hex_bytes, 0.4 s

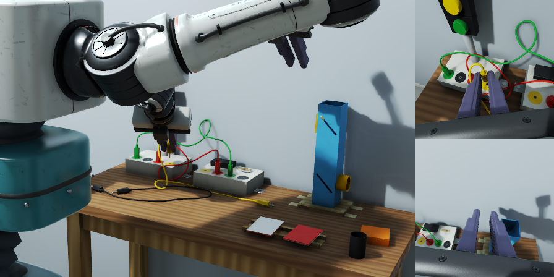R 194 168 1286, 37 64 67, 87 0 -48, 20. L -88 407 1441, 6 65 76, 100 0 -8, 13. Base. Camera 493, 1 26 97, 100 -2 0

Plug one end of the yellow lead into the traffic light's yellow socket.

800800800800800800D8D7F180583E7F581782AFFF800800800
